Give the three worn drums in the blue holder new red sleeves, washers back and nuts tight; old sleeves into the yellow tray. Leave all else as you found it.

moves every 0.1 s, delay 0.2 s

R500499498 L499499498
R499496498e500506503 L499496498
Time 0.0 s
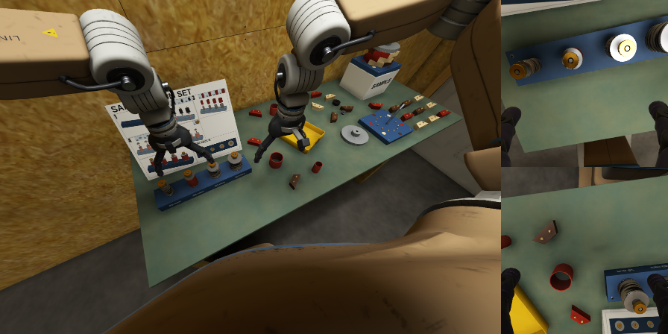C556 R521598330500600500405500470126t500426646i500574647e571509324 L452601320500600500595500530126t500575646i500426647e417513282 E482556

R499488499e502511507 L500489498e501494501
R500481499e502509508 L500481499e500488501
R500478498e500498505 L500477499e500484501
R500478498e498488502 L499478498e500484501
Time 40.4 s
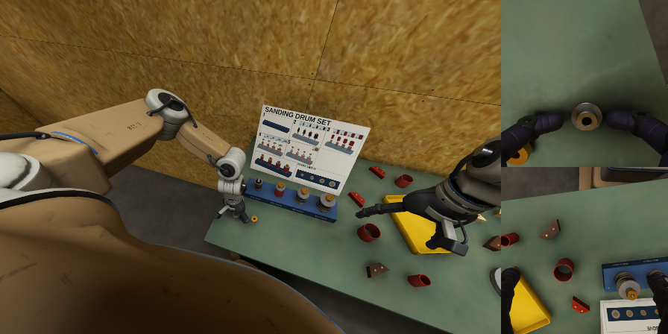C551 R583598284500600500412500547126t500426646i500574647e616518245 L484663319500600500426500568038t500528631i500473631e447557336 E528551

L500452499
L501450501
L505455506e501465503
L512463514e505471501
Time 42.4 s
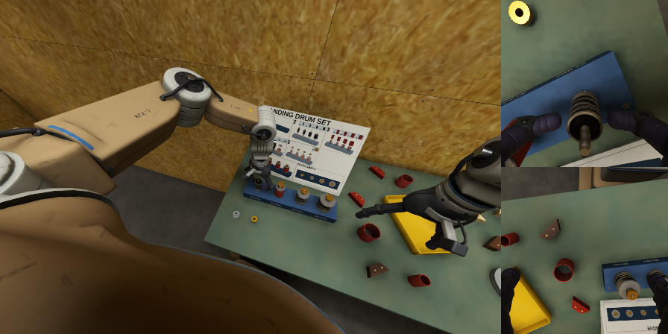C551 R583599284500600500412500547126t500426646i500574647e616518245 L507647346500600500426500568041t500529631i500471631e463546334 E528551

Lt500494500i500505500
hold
Li500505499
Lt500498500i500505500
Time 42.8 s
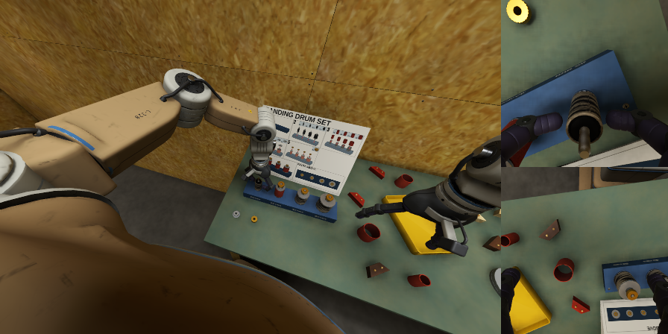C551 R583599284500600500412500547126t500426646i500574647e616518245 L507647346500600500426500568036t500526631i500474631e463546334 E528551

Lt500498500i500505500
Li500505500
Lt500501499i500502499
Lt500499498i500505497
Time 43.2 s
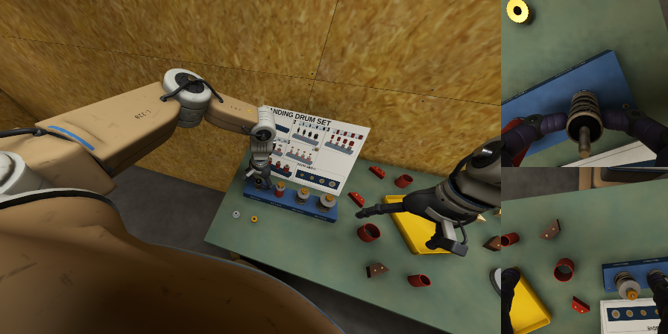C551 R583599284500600500412500547126t500426646i500574647e616518245 L507647346500600500426500568028t500523631i500478631e463546334 E528551

Lt500496497i500508496
Li500508496
Lt500494498i500509497
hold
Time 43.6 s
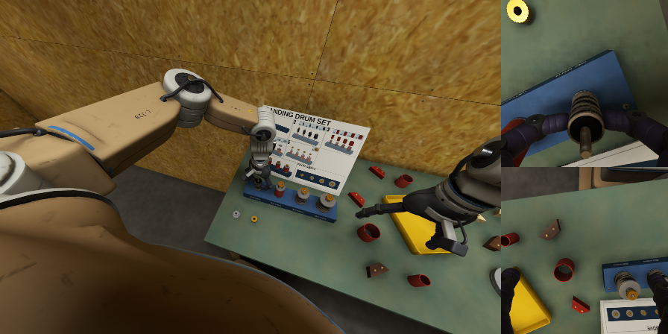C551 R583599284500600500412500547126t500426646i500574647e616518245 L507647346500600500426500568026t500523629i500480630e463546334 E528551

Lt500494498
hold
Li500509496
L499494499
L499484499
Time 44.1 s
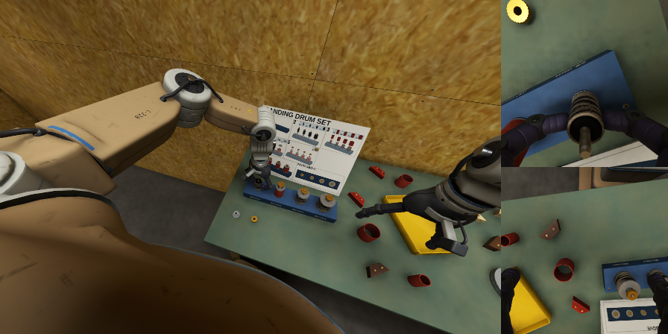C551 R583599284500600500412500547126t500426646i500574647e616518245 L507647346500600500426500568025t500522630i500480630e463546334 E528551

L499477498e499482502
L498474498e500481503
L499472499
L499469499
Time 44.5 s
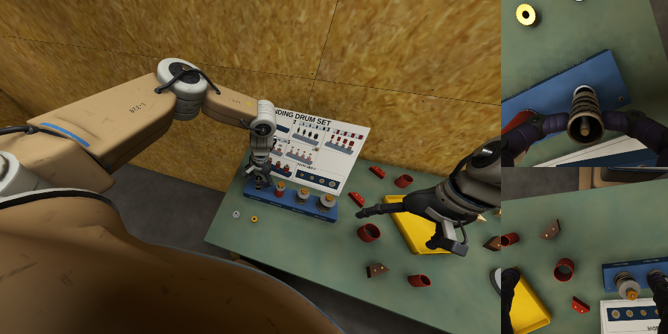C551 R583598284500600500412500547126t500426646i500574647e616518245 L507640346500600500426500568025t500522630i500480630e462542335 E528551

L500468498500502500500
L503469496500506500500
L509476490499510501500
L519486482499514501500
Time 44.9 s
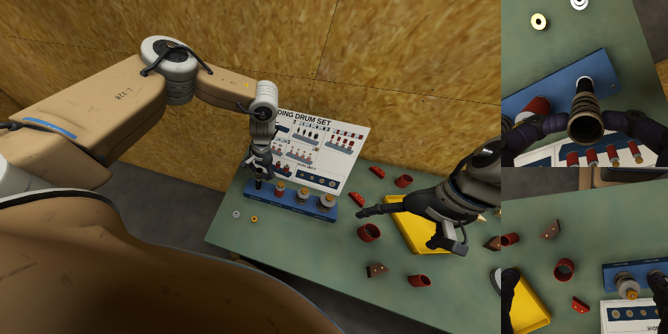C551 R583598284500600500412500547126t500426646i500574647e616518245 L507628345500600501428500569025t500522630i500480630e460534336 E528551

L527494476500517500500
L531498473500518500500
L531499472500518500500
L529499473500517500500
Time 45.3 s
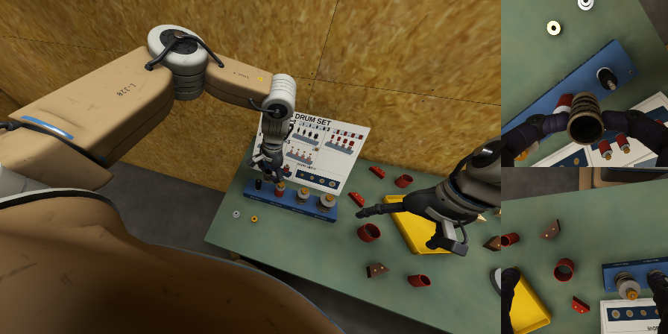C551 R583598284500600500412500547126t500426646i500574647e616518245 L516623338500600500445500583025t500522630i500480630e466529333 E528551

L525499478500515500500
L518499483500511499500
L510499489500507499500
hold
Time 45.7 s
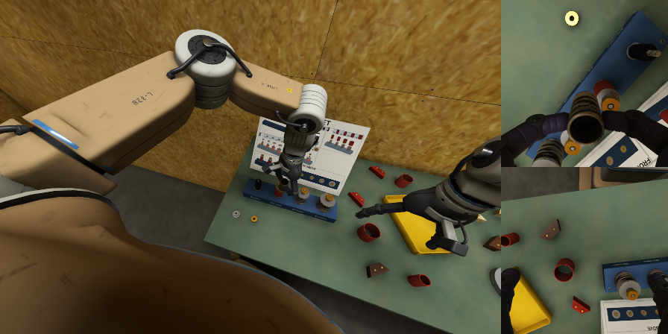C551 R583598284500600500412500547126t500426646i500574647e616518245 L528623328499600500466500594025t500522630i500480630e479530326 E528551

L499498499
hold
hold
hold
hold
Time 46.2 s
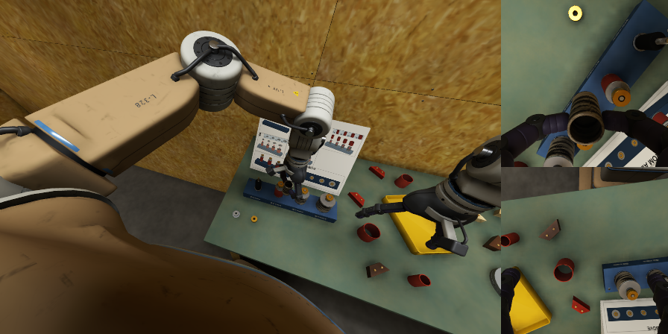C551 R583598284500600500412500547126t500426646i500574647e616518245 L530623326500600500470500595025t500522630i500480630e481530324 E528551

L497499500
hold
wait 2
B500498500
B502493500
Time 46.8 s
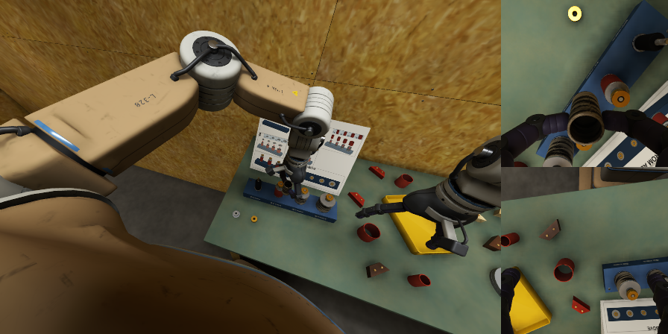C551 R583598284500600500412500547126t500426646i500574647e616518245 L530623326500600500470500595025t500522630i500480630e481530325 E528551

B504485500
B506476501
B508468501
B510460501
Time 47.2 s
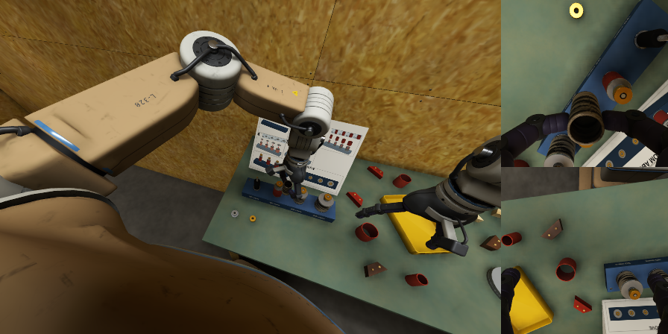C551 R583598284500600500412500547126t500426646i500574647e617518245 L531623326500600500470500595025t500522630i500480630e482530324 E528551

B512453501
B513449501
B515443501
B516437501
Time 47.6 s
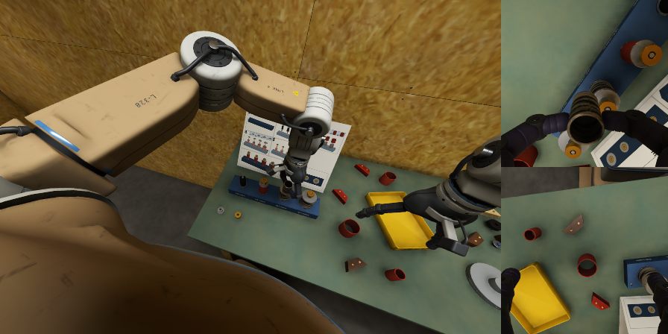C551 R583598284500600500412500547126t500426646i500574647e617518245 L530623326500600500470500595025t500522630i500480630e482530324 E528551

L501499498 B516436501
B517432502
B518431502
B518430501
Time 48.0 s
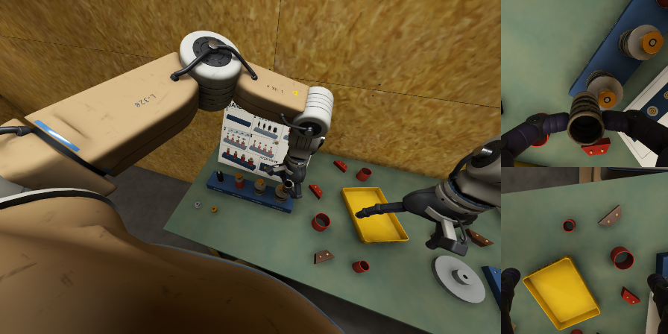C551 R583598284500600500412500547126t500426646i500574647e620518244 L530623326500600500470500595025t500522630i500480630e485530324 E528551

B517432501
B517432502
B516436501
B516439501
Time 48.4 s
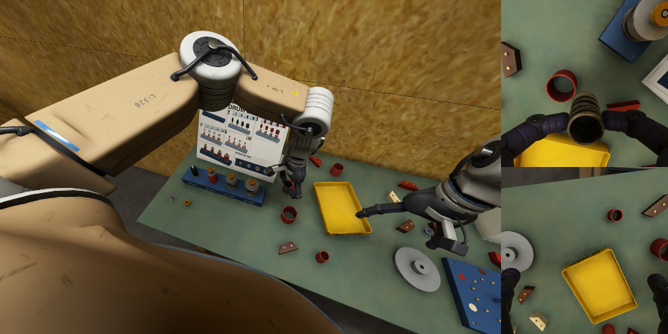C551 R583598284500600500412500547126t500426646i500574647e620518244 L530623326500600500470500595025t500522630i500480630e485530324 E528551

B514445501
B513450501
B511456501
B509464501
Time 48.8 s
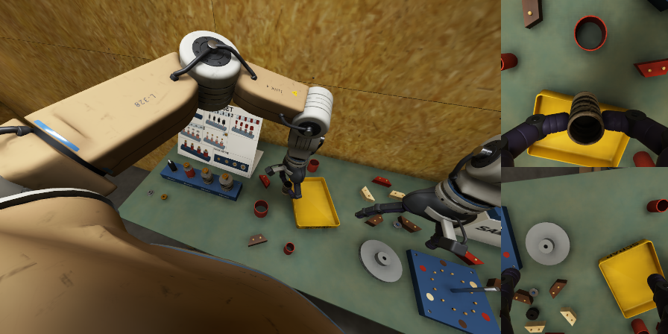C551 R582599284500600500412500547126t500426646i500574647e615518245 L529623326500600500470500595025t500522630i500480630e480530325 E528551

B507471501
B505480500
B503487500
hold
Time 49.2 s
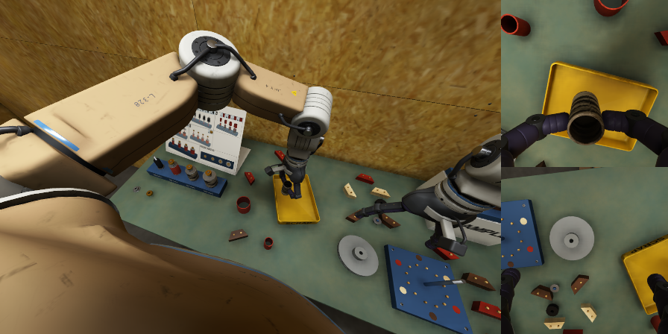C551 R582599284500600500412500547126t500426646i500574647e616518245 L529623326500600500470500595025t500522630i500480630e481530325 E528551

hold
hold
hold
hold
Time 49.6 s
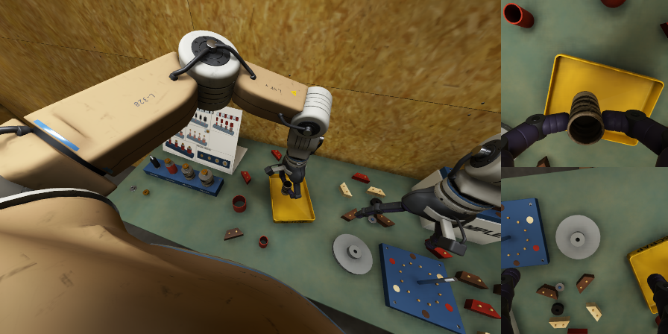C551 R582598284500600500412500547126t500426646i500574647e615518246 L529623326500600500470500595025t500522630i500480630e480530325 E528551

L498504499
L495510500
L495520500
L497529499
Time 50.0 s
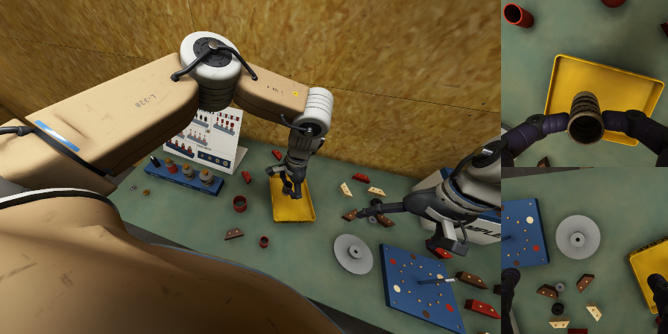C551 R583598284500600500412500547126t500426646i500574647e616518245 L530624326500600500470500595025t500522630i500480630e481530325 E528551

L498538499
L499542499
L499539499
L498535499
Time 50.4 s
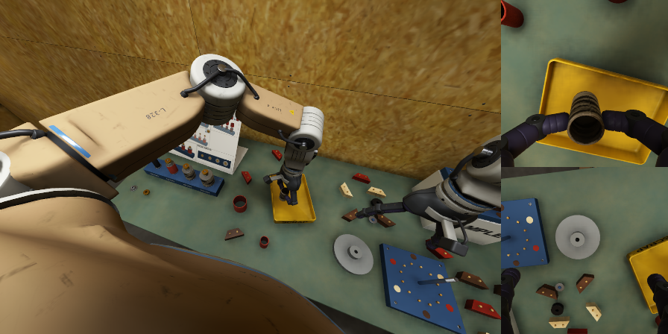C551 R583598284500600500412500547126t500426646i500574647e616518245 L529636326499600500470500595025t500522630i500480630e482539324 E528551

L498527499
L498520499
L499513499
L499508499
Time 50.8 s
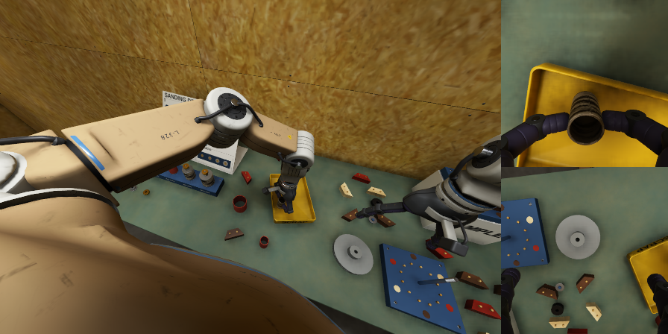C551 R583598284500600500412500547126t500426646i500574647e616518245 L529652326499600499470500595025t500522630i500480630e485550320 E528551

L498503500
hold
L498499499
hold
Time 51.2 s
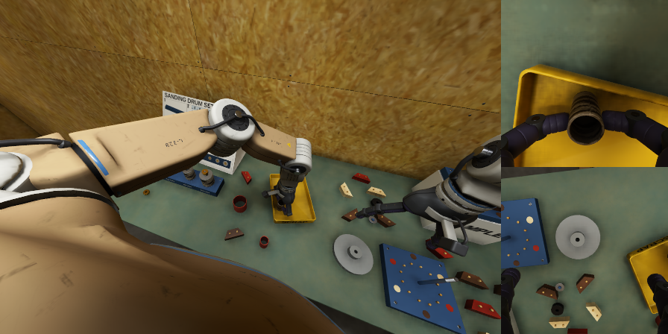C551 R583598284500600500412500547126t500426646i500574647e616518245 L529656326500600500470500595025t500522630i500480630e485554318 E528551

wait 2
Lt500498499i500505498
Lt500499500i500501500
Lt500502500i500498500
Lt500504500i500496500
Lt500508501i500491500
Lt500506500
Lt500503500i500495500
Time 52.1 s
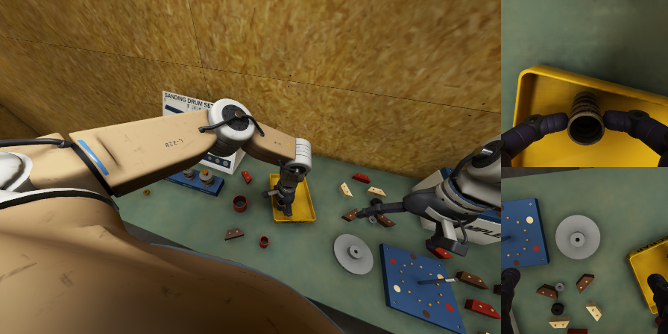C551 R583598284500600500412500547126t500426646i500574647e616518245 L529656326500600500470500595030t500525630i500478630e485554319 E528551

hold
L498492499
L498481499
L498467499
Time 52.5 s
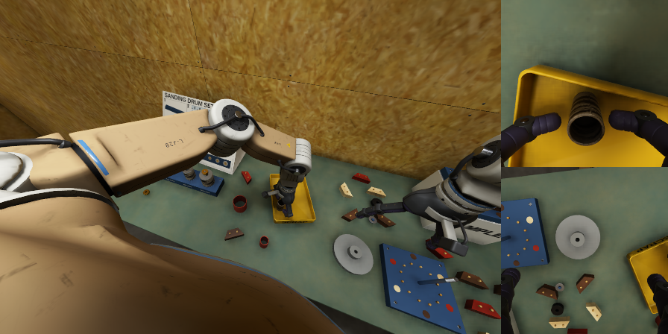C551 R583598284500600500412500547126t500426646i500574647e616518245 L529656326500600500470500595042t500530630i500471630e485554319 E528551

L497456497
L494454491e491466511
L489458482
L483469471
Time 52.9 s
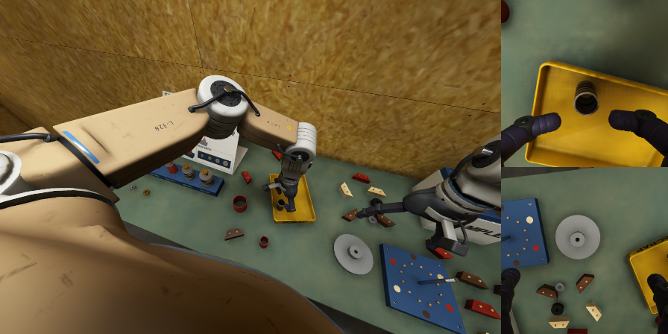C551 R583598284500600500412500547126t500426646i500574647e616518245 L529641325500600500470500595042t500530630i500471630e483545323 E528551

L476481461
L473492454
L473497452
L475504455e503507498
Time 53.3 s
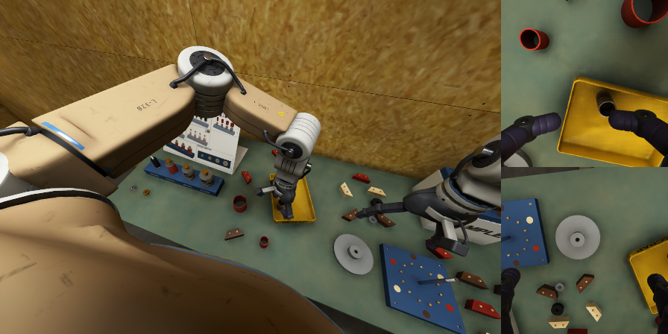C551 R583598284500600500412500547126t500426646i500574647e616518245 L521630312501600501470499595042t500530630i500471630e477535328 E528551

L477513460e507512495
L482522470
L489529482
L494528491
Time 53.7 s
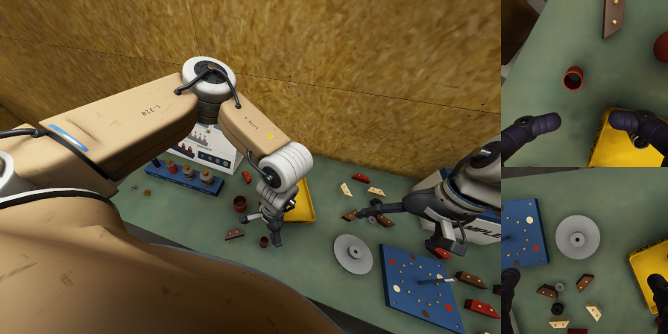C551 R583599284500600500412500547126t500426646i500574647e616519245 L512635295500600500470500595042t500530630i500471630e478539327 E528551

L497522496
L498512498
L499504499
L499500500
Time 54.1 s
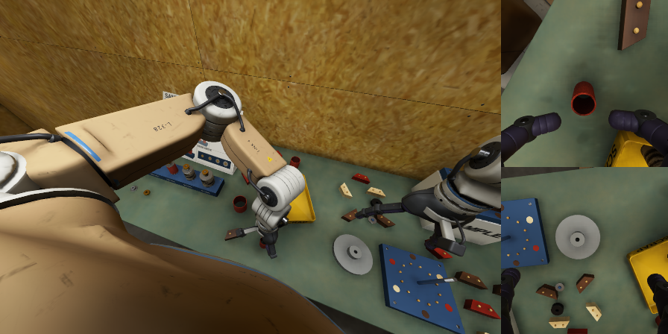C551 R583599284500600500412500547126t500426646i500574647e616519245 L510645292500600500470500595042t500530630i500471630e479548325 E528551

hold
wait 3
L500499499
hold
hold
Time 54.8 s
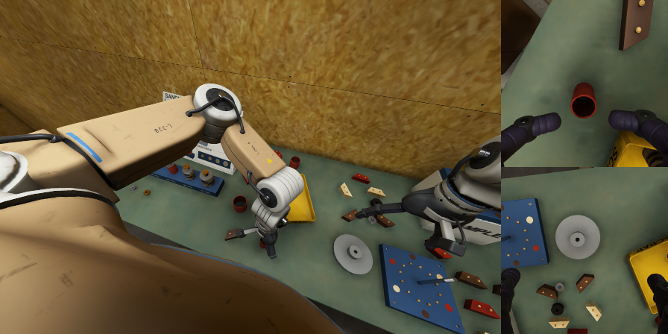C551 R583599284500600500412500547126t500426646i500574647e616519245 L510647292500600500470500595042t500530630i500471630e479550325 E528551

hold
L500507499
L500515499
L500518499
L500517499
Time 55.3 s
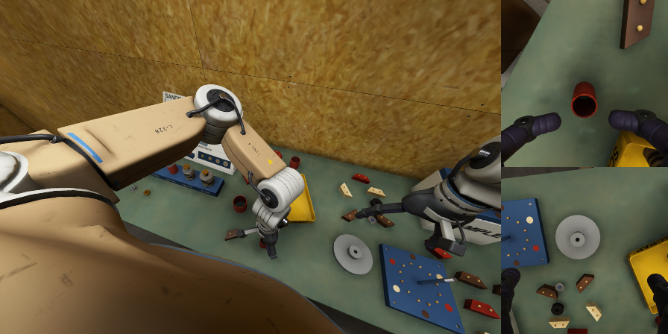C551 R583599284500600500412500547126t500426646i500574647e616519245 L510648291500600500470500595042t500530630i500471630e480551324 E528551

L499514499
L498511500
L498506500
hold
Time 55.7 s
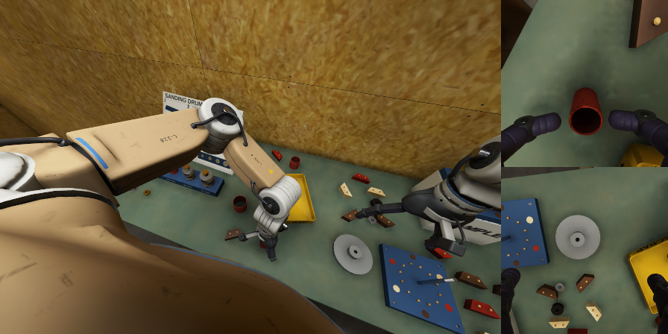C551 R583599284500600500412500547126t500426646i500574647e616519245 L511656291499600500470500595042t500530630i500471630e480556323 E528551

hold
Lt500493500i500505500
hold
Li500505500
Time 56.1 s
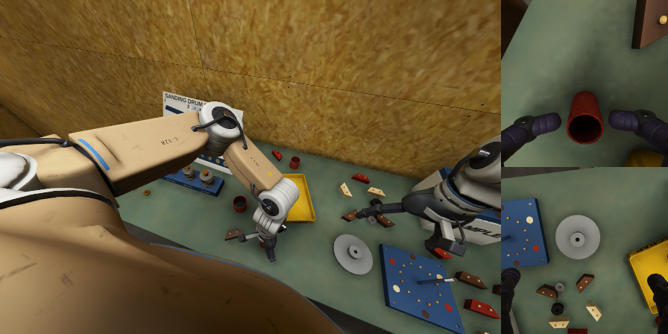C551 R583599284500600500412500547126t500426646i500574647e616519245 L511658291500600500470500595042t500530630i500471630e479557322 E528551

L499499499t500498500i500505500
Lt500499500i500505500
Lt500498500i500505500
Lt500502500i500501500
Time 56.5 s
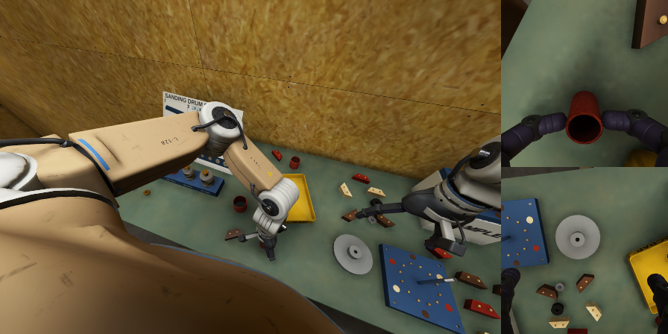C551 R583599284500600500412500547126t500426646i500574647e616519245 L511658291500600500470500595030t500523630i500477630e480557322 E528551

Lt500500499i500503499
Lt500497498i500506497
Lt500494497i500508496
Lt500495498
Lt500494498i500508497
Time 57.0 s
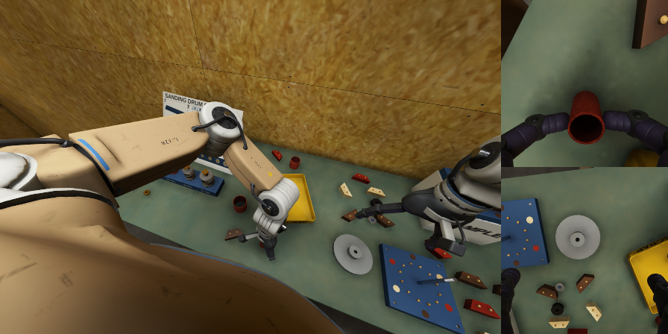C551 R583599284500600500412500547126t500426646i500574647e616519245 L511658291500600500470500595027t500523630i500480630e480557322 E528551

hold
hold
L499489500i500509497
L499478500
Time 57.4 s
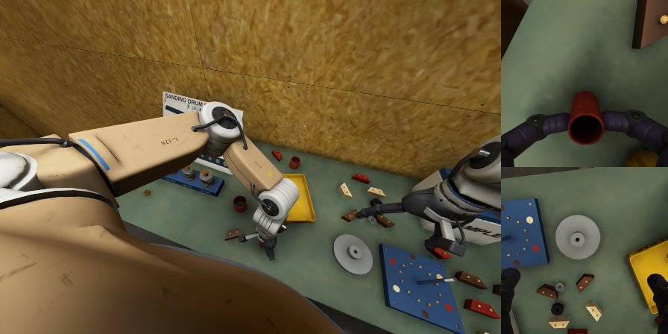C551 R583599284500600500412500547126t500426646i500574647e616519245 L511658291500600500470500595024t500522629i500481629e480557322 E528551

L499466499e502474507
L499457499
L498450499
L496449501e497459506
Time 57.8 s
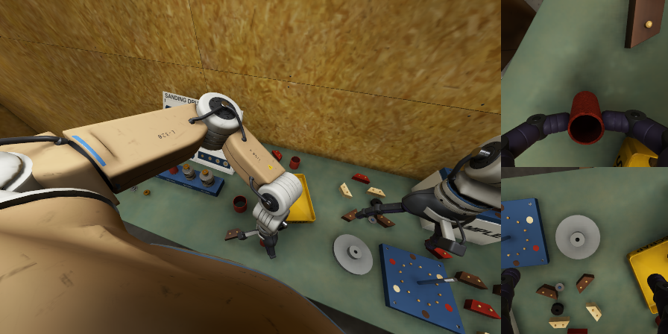C551 R583599284500600500412500547126t500426646i500574647e616519245 L511649291500600500469500595024t500522629i500481630e480551324 E528551

L489455506e491454507
L481465512
L469477520
L460487526
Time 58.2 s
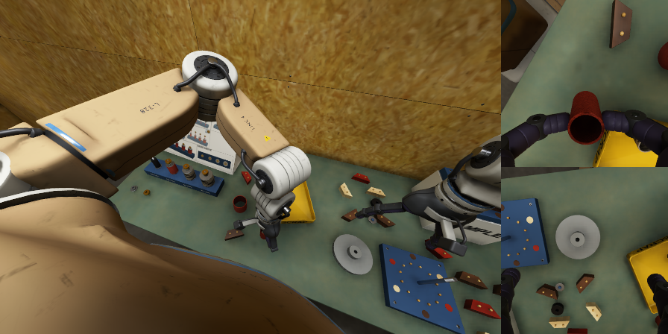C551 R583599284500600500412500547126t500426646i500574647e616519245 L509629293501600500470500595024t500522629i500481630e478534327 E528551

L455495529
L456498529
L456499529
L456499529e442497508
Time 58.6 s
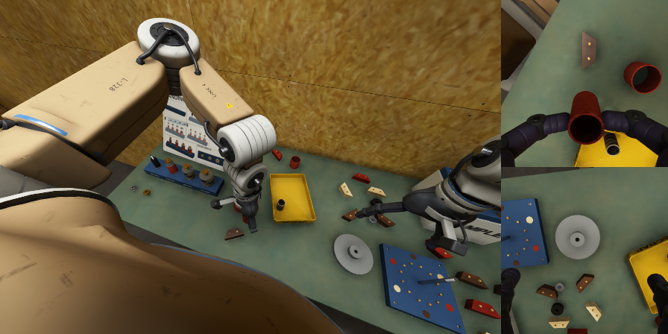C551 R583598284500600500412500547126t500426646i500574647e616518245 L494623303501600500470500595024t500522629i500481630e461527335 E528551

L457499528e442497503
L457499528e441499498
L456499529e439503493
L457499529e444507488
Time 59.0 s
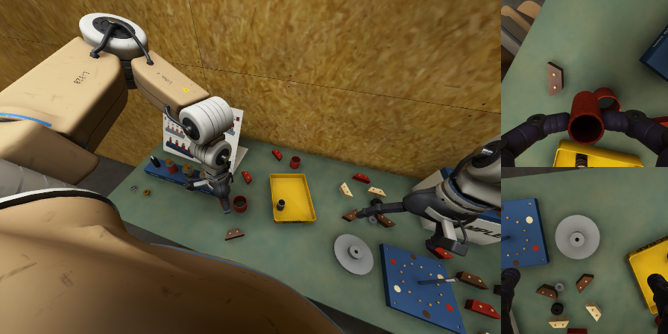C551 R583598284500600500412500547126t500426646i500574647e616518245 L476623316500600500470500595024t500522629i500481630e435527339 E528551

L456499529e447506484
L457499529
L458498529
L457498528
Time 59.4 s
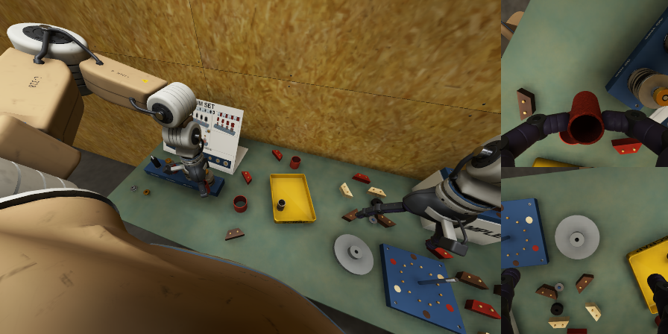C551 R583599284500600500412500547126t500426646i500574647e617518245 L457623329500600499470501595024t500522629i500481630e410529334 E528551

L457498528
L457499529
L457499529
L458498529
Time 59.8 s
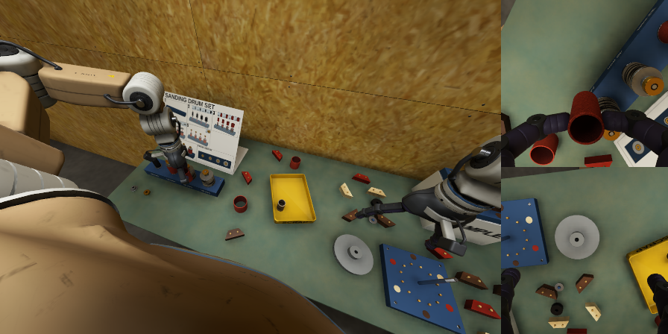C551 R583599284500600500412500547126t500426646i500574647e617519245 L441623340500600499469501595024t500522629i500481630e393532324 E528551

L457498530
L457498530
L458498529
L457498529e506496505
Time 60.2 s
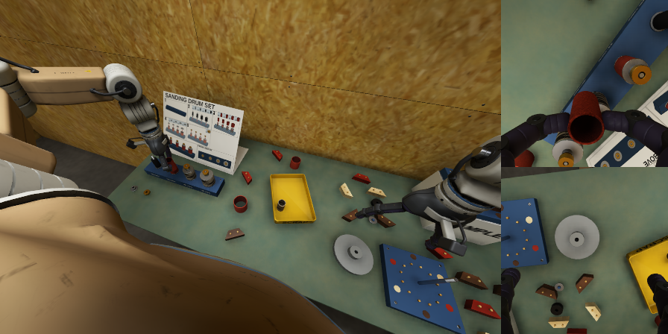C551 R583599284500600500412500547126t500426646i500574647e617519245 L420624355501600499469501595024t500522629i500481630e387534319 E528551

L459498528
L461497528
L467497524
L474498520
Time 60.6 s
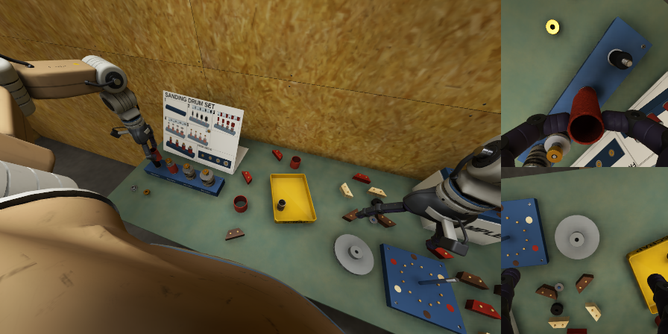C551 R583598284500600500412500547126t500426646i500574647e617518245 L401623368501600499469501595024t500522629i500481630e388532320 E528551

L483502513
L491505506
L497503501
hold
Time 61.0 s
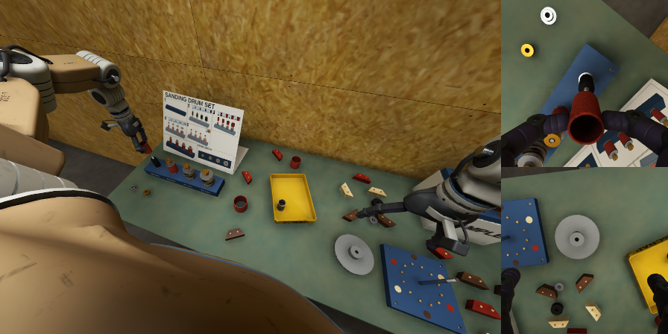C551 R584598284500600500412500547126t500426646i500574647e617518245 L389624376501600499469501595024t500522629i500481630e395533326 E528551

hold
hold
hold
hold
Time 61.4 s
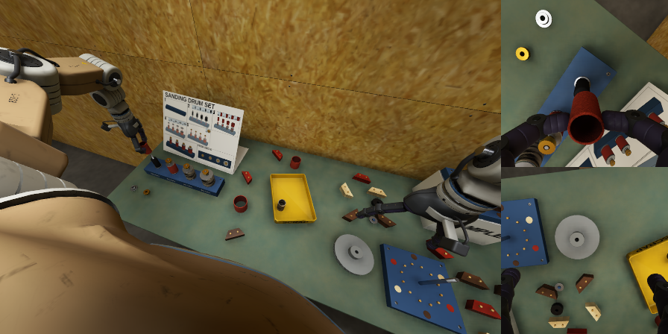C551 R583598284500600500412500547126t500426646i500574647e617518245 L388625377500600500470500595024t500522629i500481630e396534326 E528551

L502498498
L503498497
hold
hold
L503507496
